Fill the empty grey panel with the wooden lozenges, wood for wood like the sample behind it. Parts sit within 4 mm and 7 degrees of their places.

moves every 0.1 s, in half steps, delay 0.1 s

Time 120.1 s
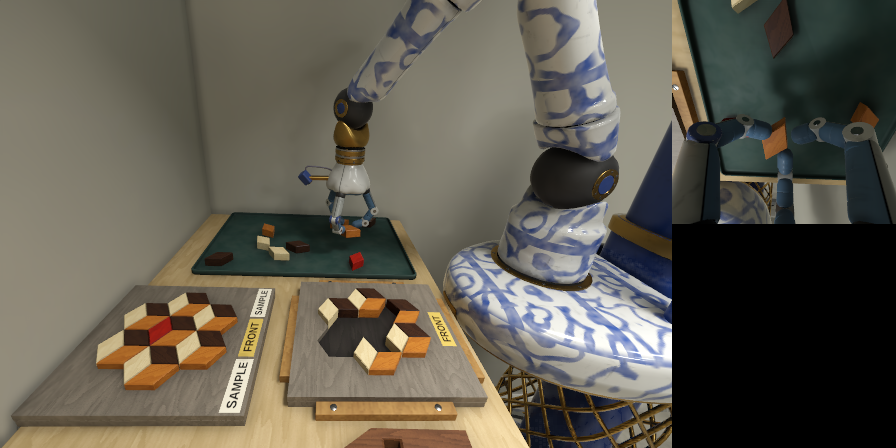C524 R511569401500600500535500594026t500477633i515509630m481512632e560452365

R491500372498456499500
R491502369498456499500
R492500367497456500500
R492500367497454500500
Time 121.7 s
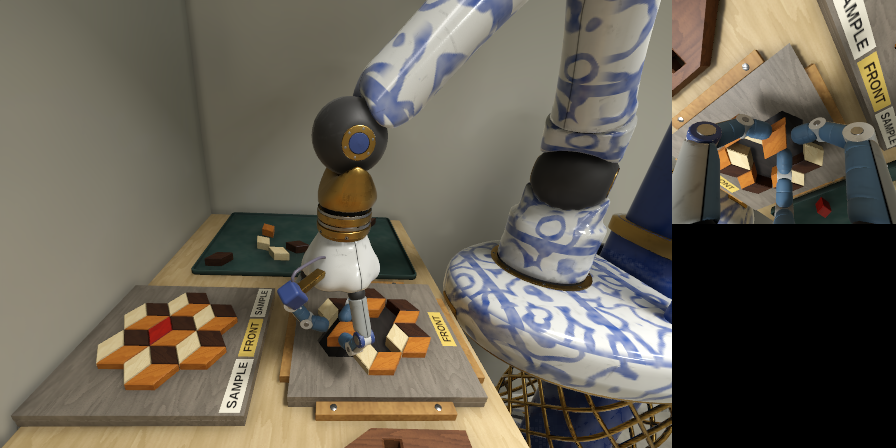C524 R506573330500600500453500588026t500477633i515509630m481512633e564455343

R504500501496498505500
R507502501494496508500
R506506499495498506500
R501512498
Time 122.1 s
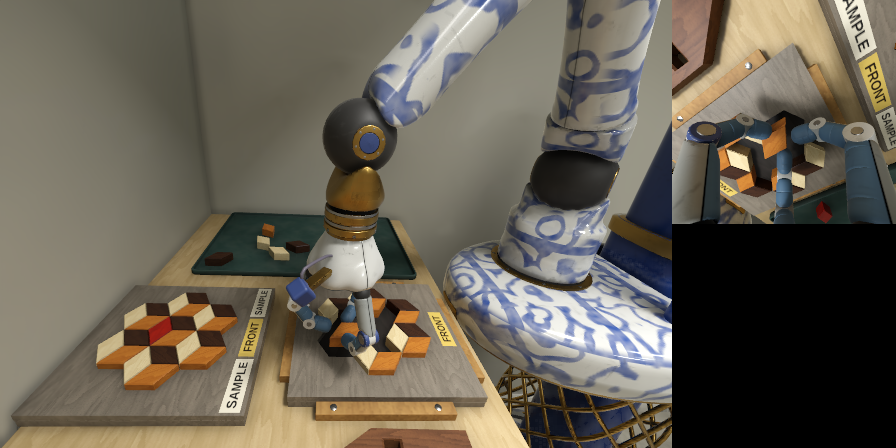C524 R507573330497600497452501588026t500477633i515509630m481512633e565454345

R500514500
R500512500
R500512500
R500514500
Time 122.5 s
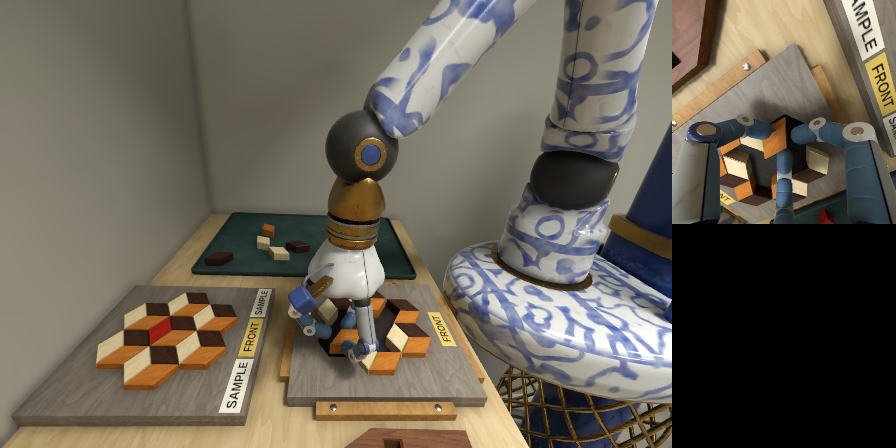C524 R507576330496600497452501588026t500477633i515509630m481512633e564455344

R501512498
R501506498
R501502498
hold
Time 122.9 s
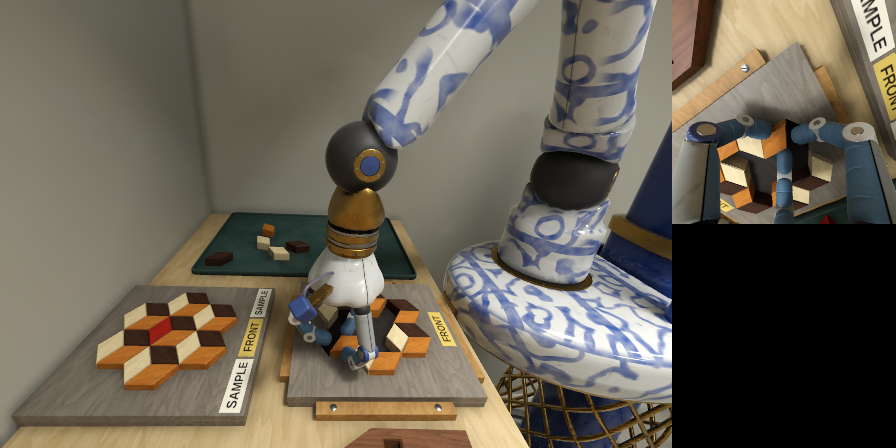C524 R507578329496600497452501588026t500477633i515509630m481512633e563456344

hold
Rt500503498m502495497
Rt500501499m501498499
Rt500499500m499500500
Rt500498500i501501500m499501500
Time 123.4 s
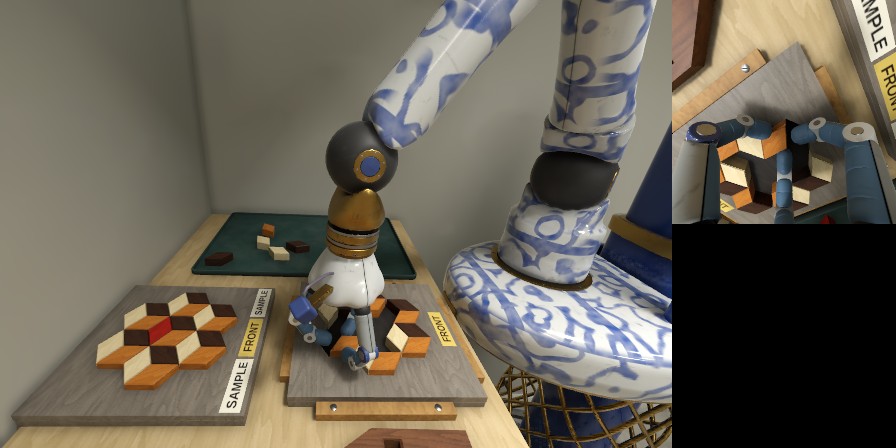C524 R507578329496600497452501588026t500477633i515509630m481512633e563456343

Rt500497500i502501500m498501500
R500500500t500497500i503502500m497502500
Rt500495500i508504501m495503500
Ri508504502
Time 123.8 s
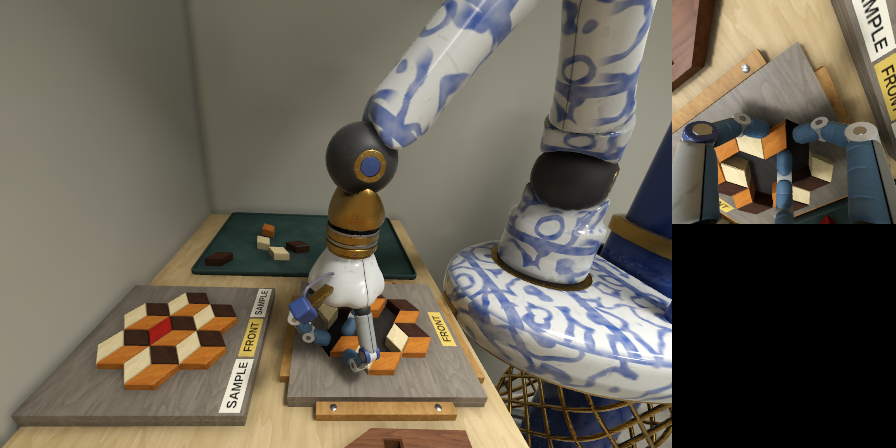C524 R507578329496600497452501588034t500473633i518511630m478514633e563456343

Rt500498500i507504502m497501500
hold
R500498500
R500486500
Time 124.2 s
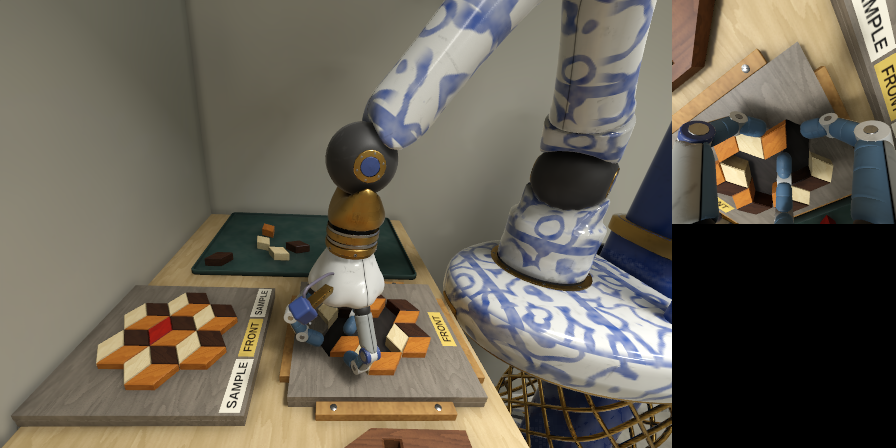C524 R507578329496600497452501588042t500470633i525514632m475515633e563456343

R499472504500498500500i501500501
R501464521500494500500
R500466541500488500500
R499476571501480498500
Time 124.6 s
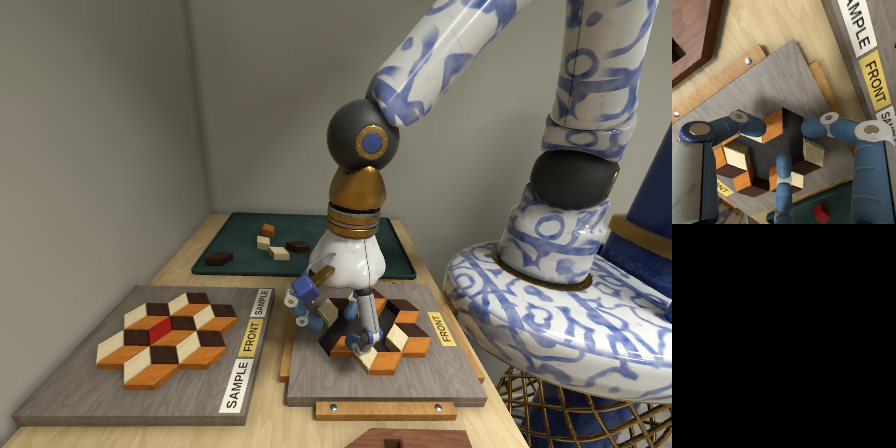C524 R507571334496600497448501585043t500471633i526514633m475515633e566452348

R499488600503474500500
R499496618503470500500
R500498627503466500500
R499500631504464498500
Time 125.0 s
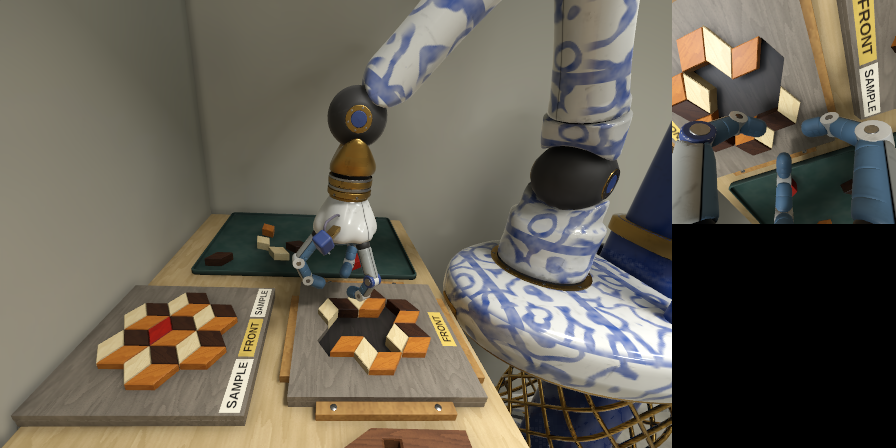C524 R507570358497600497430500571043t500471633i526514633m475515633e566450360

R499502631504464498500
R499502631504464498500
R500500629504464498500e480508540
R500500629501464498500e477510541
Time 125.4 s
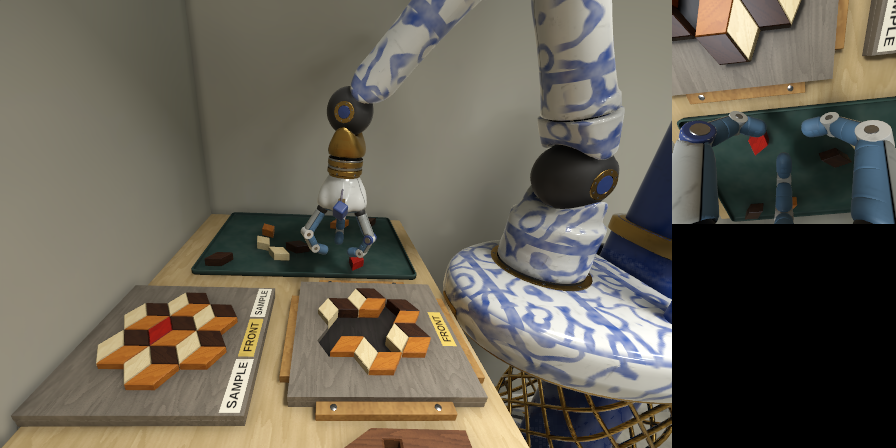C524 R507570387499600498413500550043t500471633i526514633m475515633e562450370

R499500628501466498500
R500506629504466498500
R499510628504464498500
R499516615503468500500
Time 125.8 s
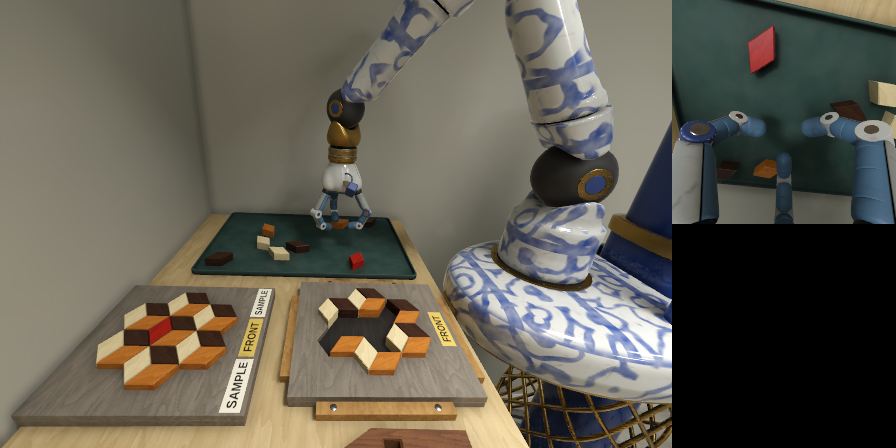C524 R507571412500600498404500528043t500471633i526514633m475515633e558453378

R500520598503472500500
R500516570503480500500
R500512541502488501500
R499506517
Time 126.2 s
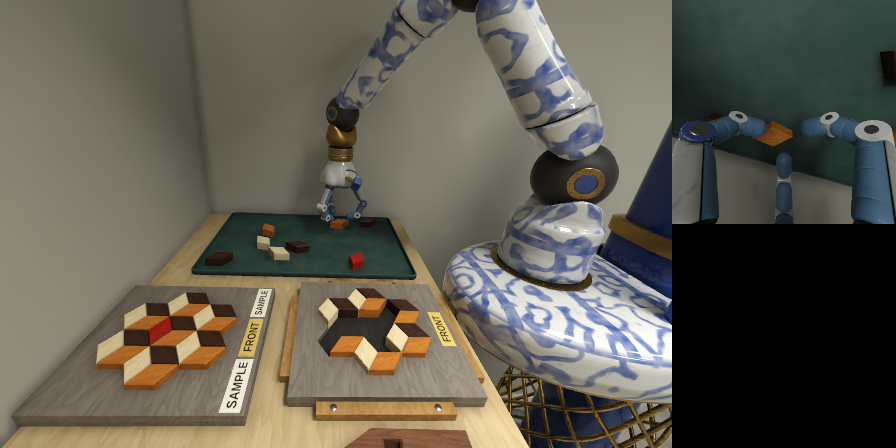C524 R507575432500600499400500509043t500471633i526514633m475515633e552459391

R499502504
hold
hold
R501510498
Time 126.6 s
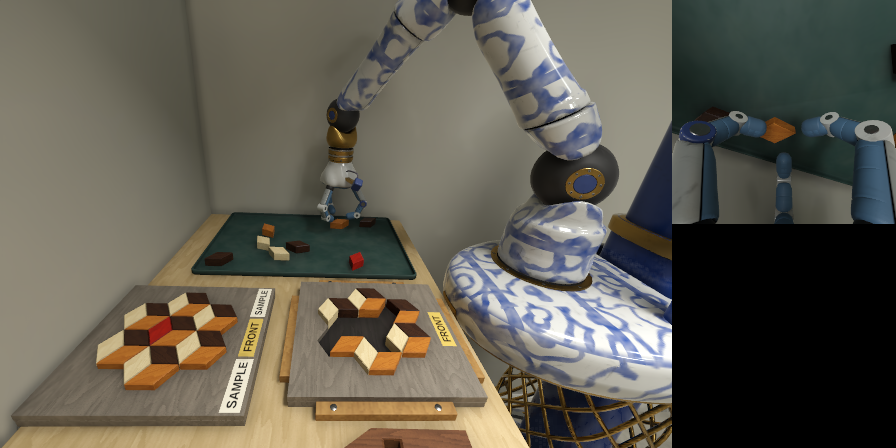C524 R507575432500600499400500509043t500471633i526514633m475515633e551459391

R501522498501500498500
R500524500
R500520500
R500510500
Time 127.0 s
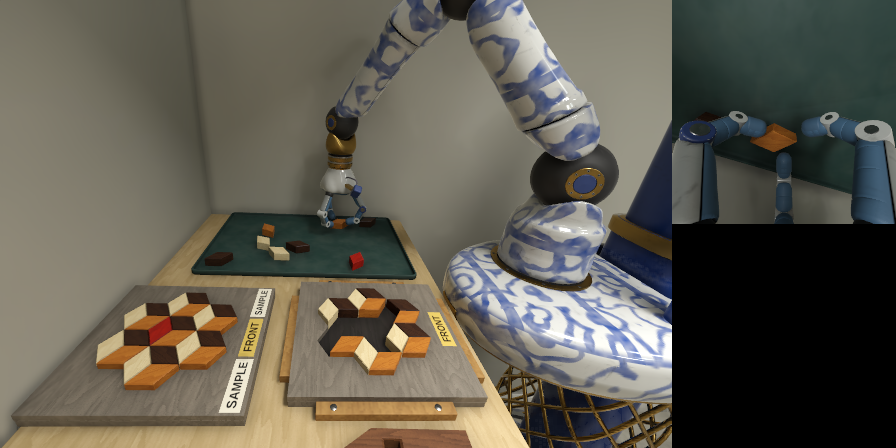C524 R507580432501600500400501509043t500471633i526514633m475515633e549461392

hold
R500500500
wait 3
Rt500506500i495498500m505497500
hold
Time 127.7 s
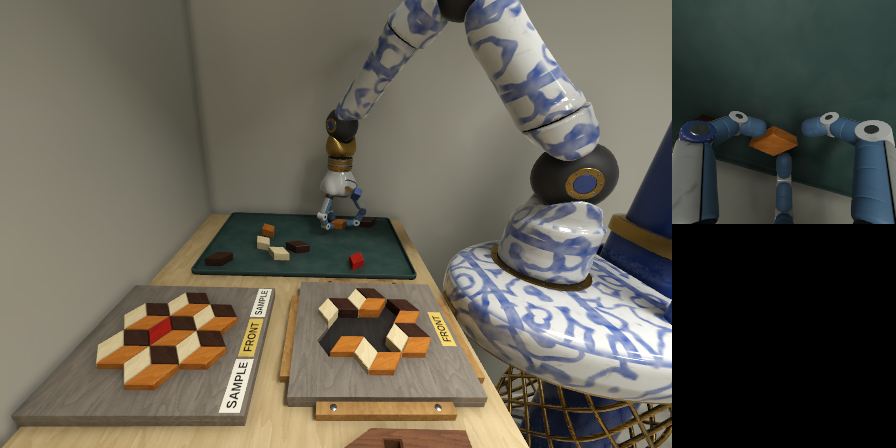C524 R507580432501600500400501509043t500471633i526514633m475515633e549461392

Ri495498500
Rt500503500i495497500m504497500
Rt500503500
Rt500499499i499499499m501499499
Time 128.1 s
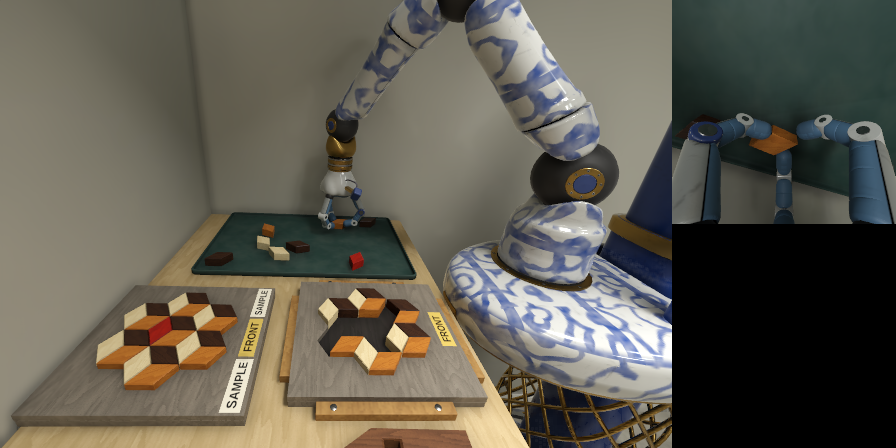C524 R507580432501600500400501509030t500477633i519512633m480512633e549461392

Rt500501498i498499498m504498497
Ri497498497m505497496
R500490500t500504498i496498498m505497497
R500474500m504496498
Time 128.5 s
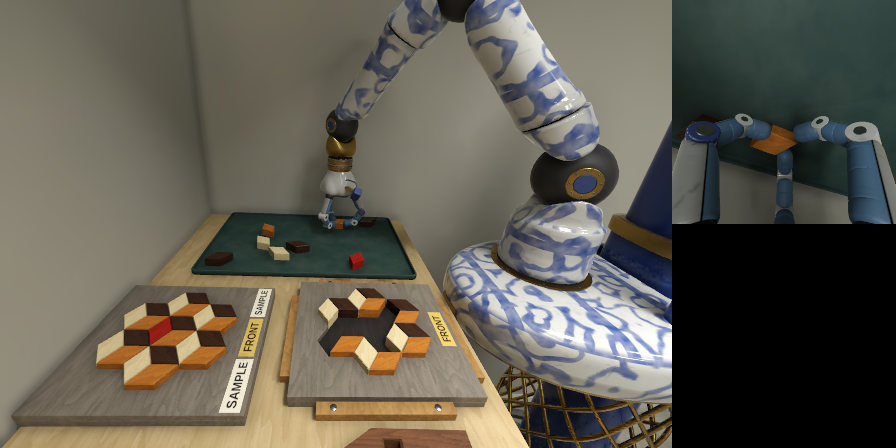C524 R507580432501600500400501509028t500476632i517510631m482512632e549461392

R500462497
R499454494m503495499
R501458480
R501470457500500503500
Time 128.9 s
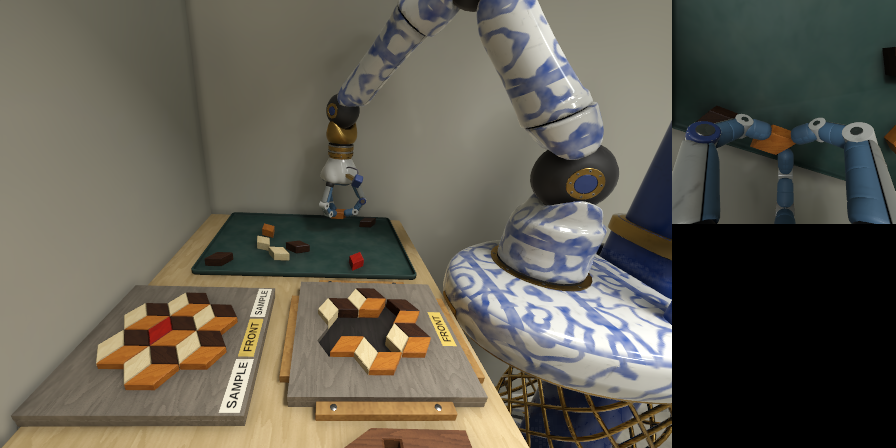C524 R507571430500600500400500509025t500476632i514509630m482513633e554457389

R501482426503498505500
R501492398505498507500m503494497
R502498380504498508500
R503500373504498508500
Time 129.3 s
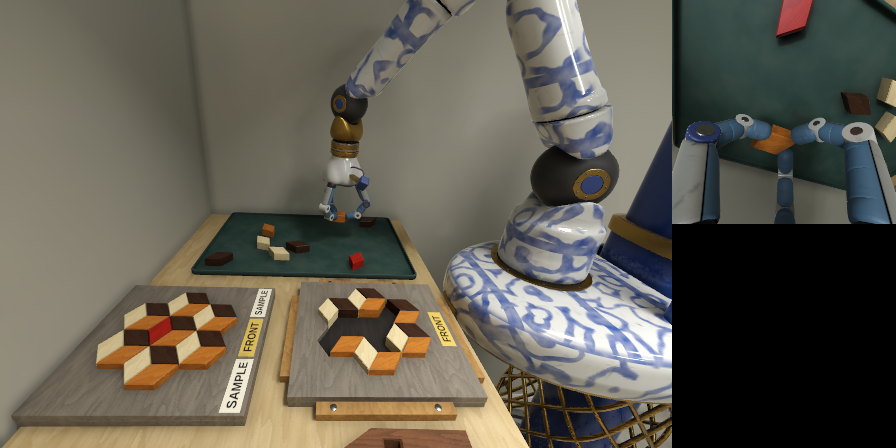C524 R507569410495600503400495508025t500476632i514509630m482512633e562451379

R503500370504498508500
R502500368504498508500
R503498370502498507500
R504498369502498507500
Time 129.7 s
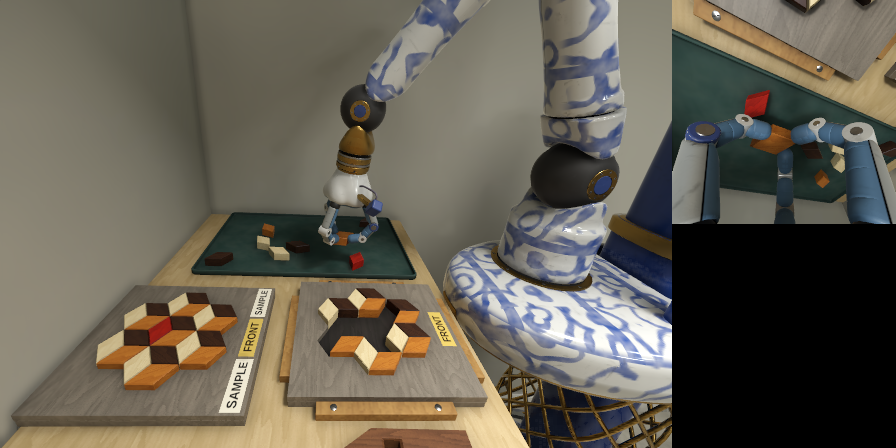C524 R508569385490599507401489506026t500476632i514509630m482512633e568448371

R504500369504498508500m502493497
R503504370502498510500
R502508378502498510500
R503510389502498507500
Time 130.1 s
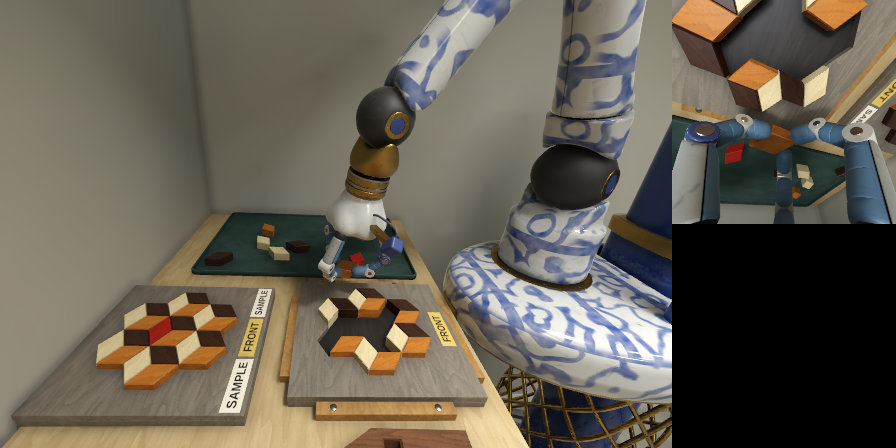C524 R508569356483598510402483504026t500476633i514509630m481511633e572447361

R503512414502498504500
R502510444
R501506470499500502500
hold
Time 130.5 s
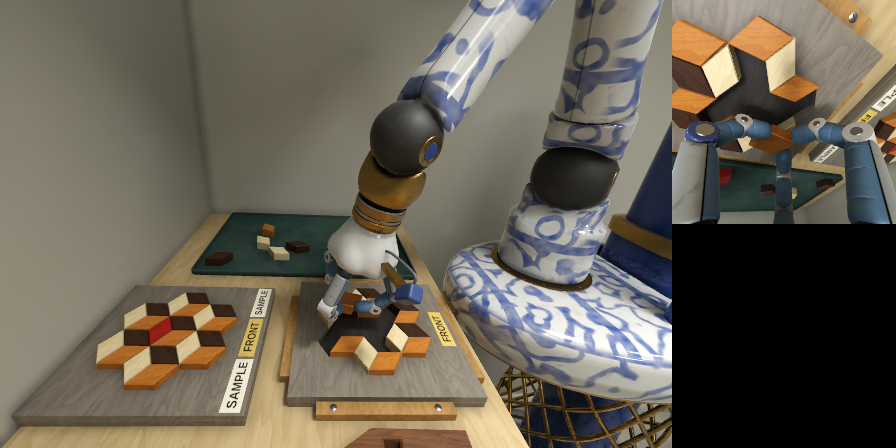C524 R509571340480597512402480503026t500476633i514509630m480511633e572449351

R500500500499500502500
hold
hold
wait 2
R502500501
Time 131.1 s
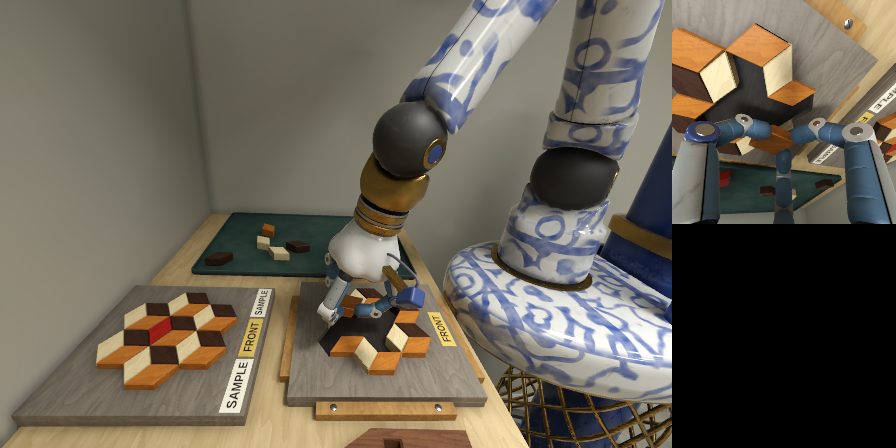C524 R509572340479597511402479503026t500476633i514509630m480511633e572450351

hold
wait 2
R502504501500496500500
R502508501500494500500
R499512502
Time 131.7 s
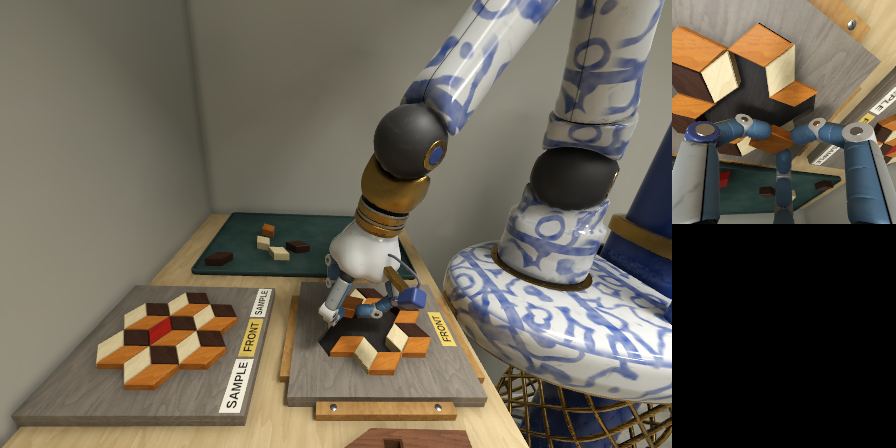C524 R509572340479597511402479501026t500476633i514509630m480511633e572450351

R499514502500498500500
R500514500
R500512500
R500512500
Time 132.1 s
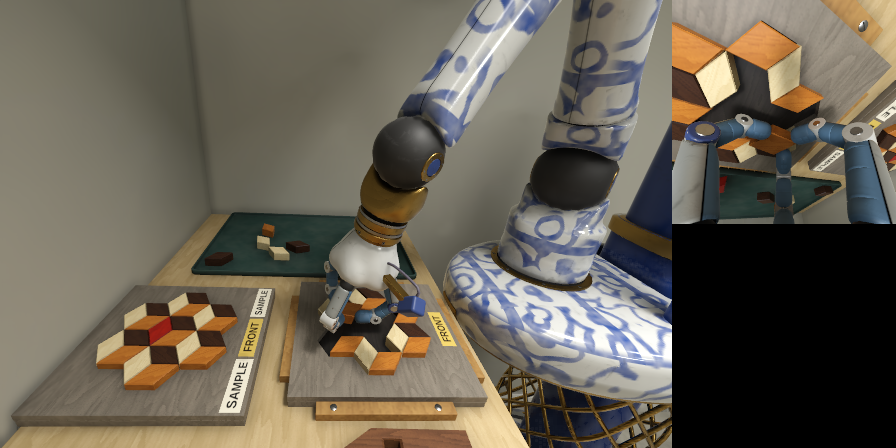C524 R509575340479597511402479500026t500476633i514509630m480511633e570451349

R500512500
R499510502
R497506503
hold
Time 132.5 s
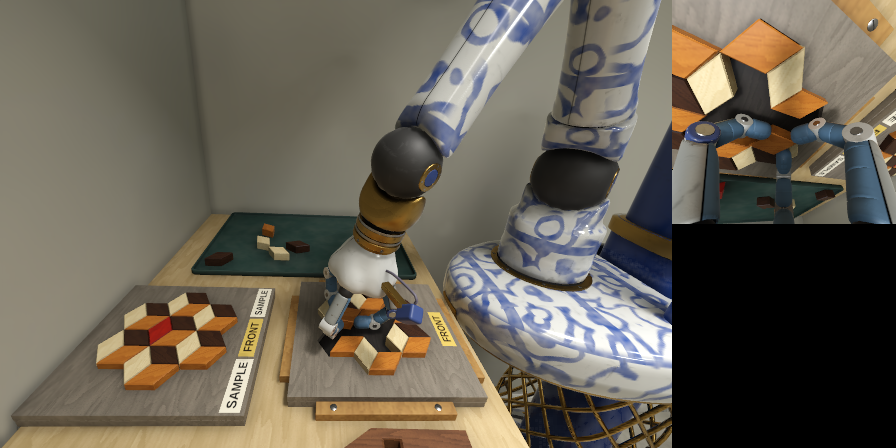C524 R509578340479597511402479500026t500476633i514509630m480511633e568452348

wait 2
Rt500502499m502497498
Rt500501500m501500500
Rt500499500i501501500m499500500
Rt500498500i502501500m498501500
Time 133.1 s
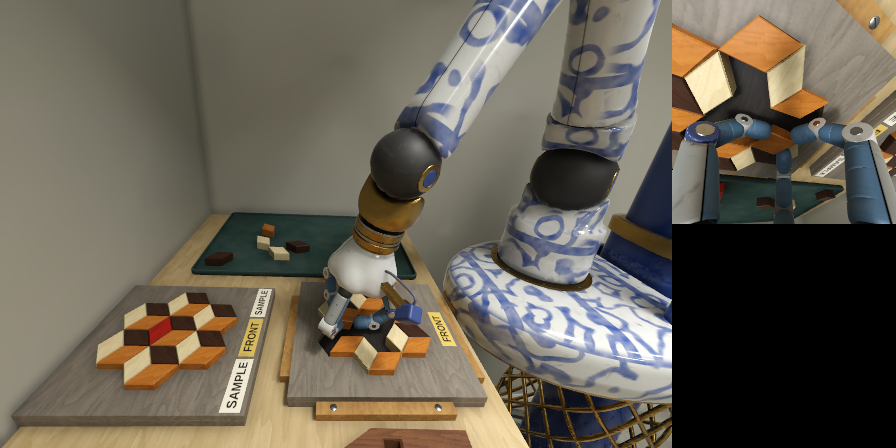C524 R509578340479597510402479500026t500476633i514509630m480511633e568452348

Rt500497500i503502500m497501500
Rt500496500i503502500m497502500
Rt500495500i508504502m495503500
Rt500497500i508504502
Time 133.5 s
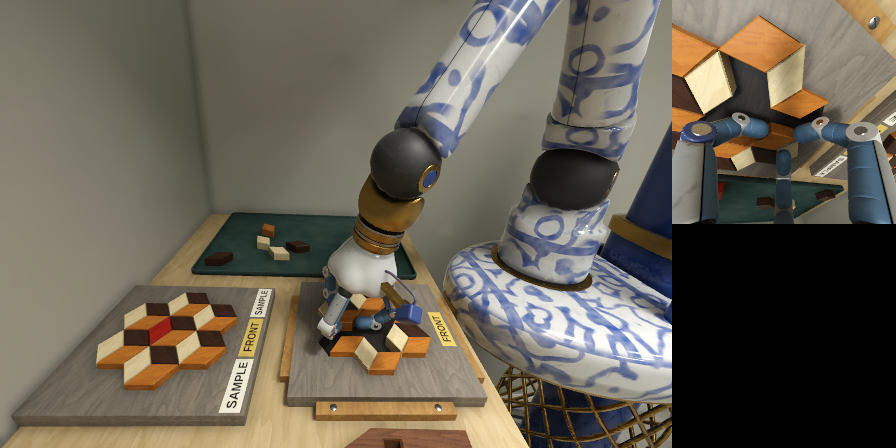C524 R509578340479597510402479500033t500472633i517511630m477513633e568452348

Rt500499500m498502499
hold
R497500503i502501501
R494500508
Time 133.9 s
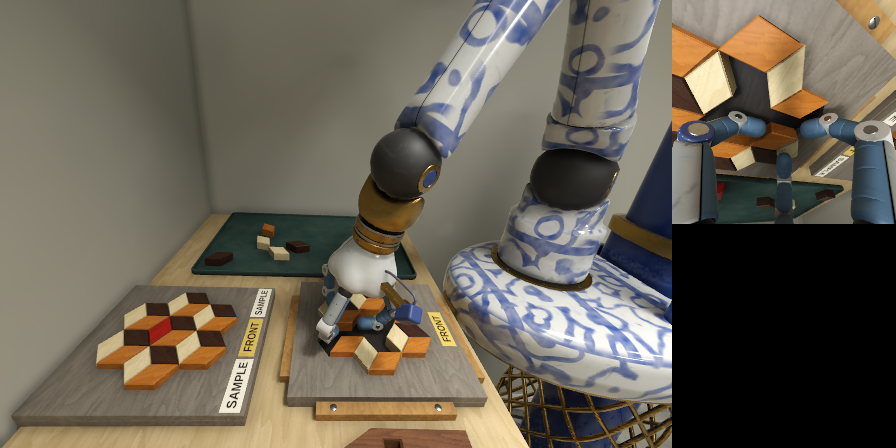C524 R509578340479597510402479500042t500470633i524514632m475515633e568452348

R494500508
R495498506
hold
hold
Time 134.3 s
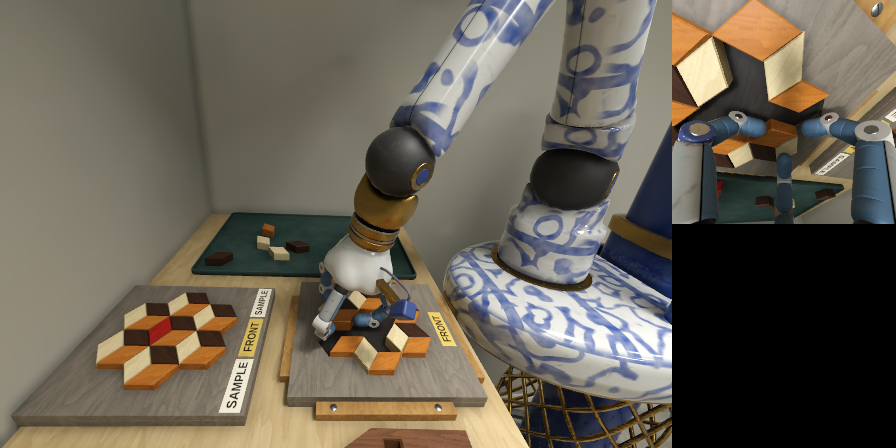C524 R507578342479597510402479500043t500470633i525515633m475515632e567452349

R501494498
R504488495
R503482497
R500478500
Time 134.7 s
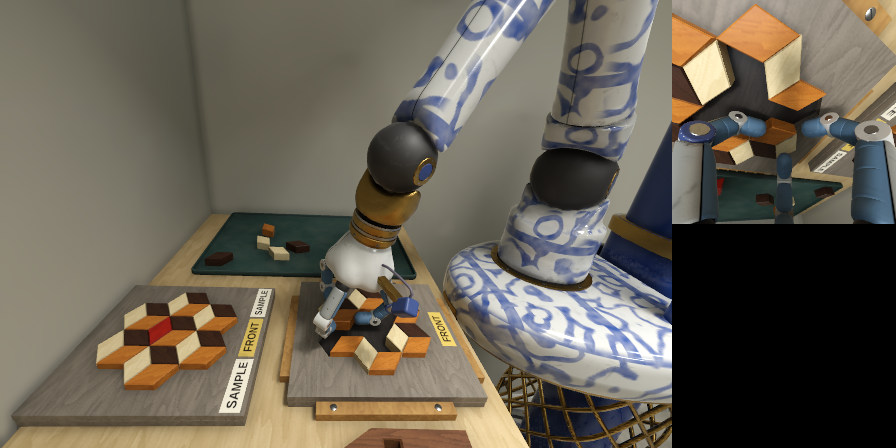C524 R508575341479597510402479500043t500470633i525515633m475515632e569451350

R495476509500502500500
R488474524498504499500
R478480546498506496500
R463488571497510495500
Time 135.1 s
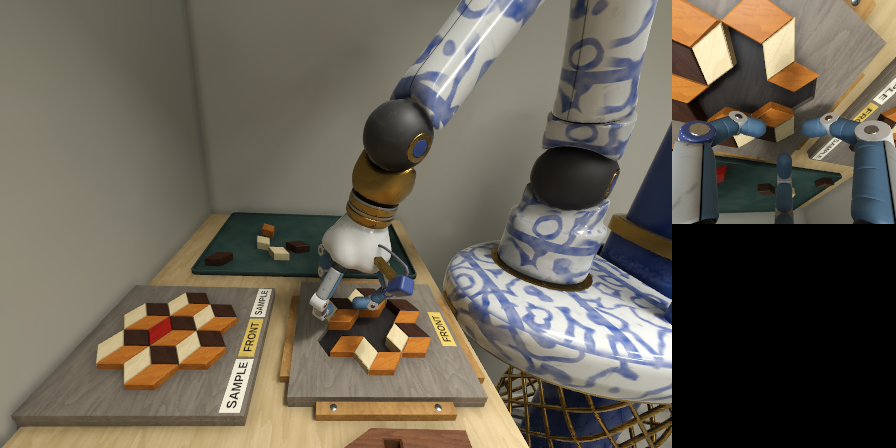C524 R505570346481598510402480503043t500470633i525515633m475515632e570449354

R453494589494514495500
R449498600494516495500
R446500603495516493500
R445500605495516493500e451520532
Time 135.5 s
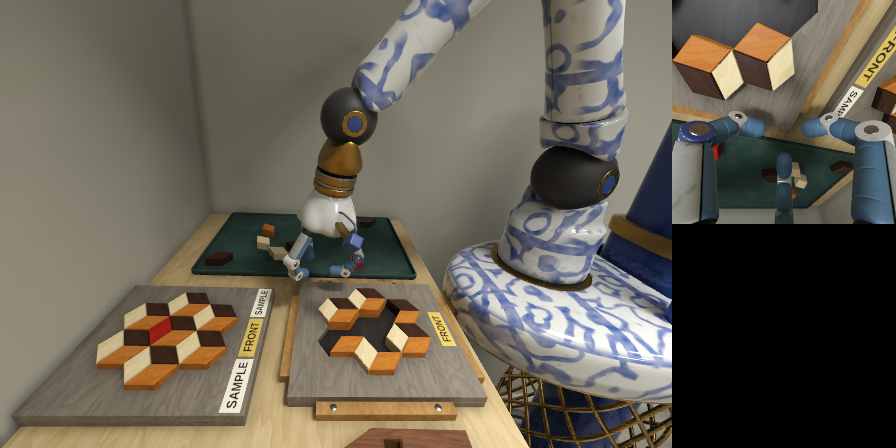C524 R494570367486599507402485515043t500470633i525515633m475515632e561452363

R445500605494516495500e449524534
R447500606494516495500
R447500606497516495500
R445500605497516495500
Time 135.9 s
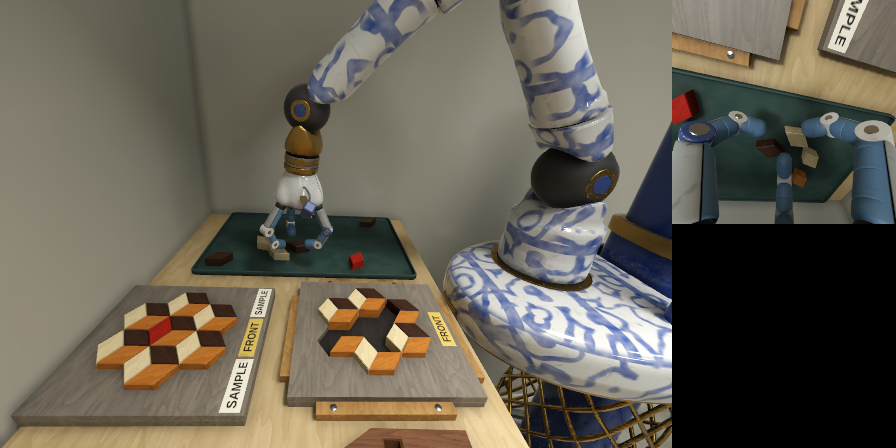C524 R484570387491600504404491526043t500470633i525515633m475515632e552456369

R445502605497516495500
R447508606495516493500
R452514597497516495500
R455518587498514496500
